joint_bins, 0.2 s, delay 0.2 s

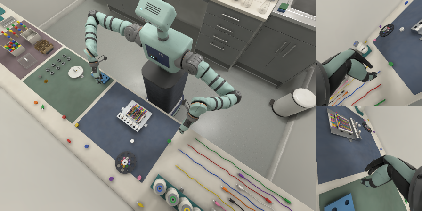R joints 32 95 -29 127 100 -53 24, 424 -292 117, 0 0 -100, 81 59 0, 21, tips 13 22 105, 20 56 105, 5 56 105. L joints 4 78 26 128 102 -104 70, 402 397 191, 0 -1 -100, -100 -8 0, 7, tips 13 -25 104, 13 -53 106, 6 -37 62. Torso joints 239. Base. Camera 629 411 1012, -30 -24 -92, -59 81 -2

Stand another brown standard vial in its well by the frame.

113 148 117 114 192 142 41 67 128 128 128 128 128 128 128 128 128 128 128 128 128 128 128 128 23 128 128 128 128 128 128 128 128 128 128 128 128 128
